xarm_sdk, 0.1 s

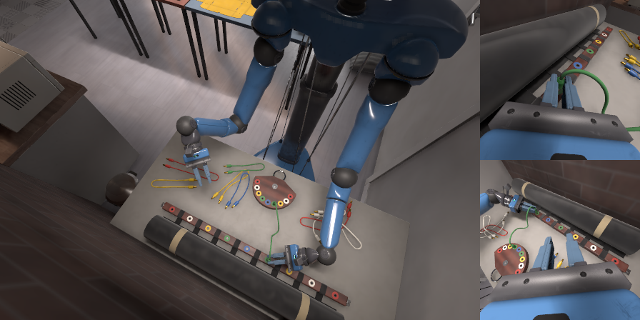R 572 -255 272, 58 58 -57, 71 -71 1, 27. L 706 104 63, 45 -79 -41, -87 -50 -1, 14. Base. Camera 772 5 1080, -38 -20 -90, -43 90 -1
right.set_servo_cartesian([571.9, -255.5, 272.1, 179.4, -55.0, 45.5])
right.set_gripper_position(241)
left.set_servo_cartesian([705.5, 104.0, 62.9, -179.2, -65.6, -61.0])
left.set_gripper_position(127)
base.move(0.0, 0.0, 0.0)

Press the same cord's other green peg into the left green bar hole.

right.set_servo_cartesian([572.6, -255.1, 271.8, 179.5, -54.9, 45.5])
left.set_servo_cartesian([703.8, 103.5, 50.6, -179.6, -65.1, -57.2])
left.set_gripper_position(0)
base.move(-0.1, 0.1, 0.0)
